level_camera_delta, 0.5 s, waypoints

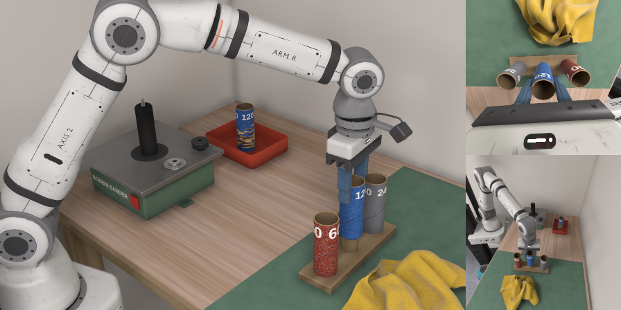R 178 626 953, 0 100 0, -63 0 -78, 43. Camera 773, -3 50 87, 100 6 0

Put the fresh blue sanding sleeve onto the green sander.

R470390520500485501497
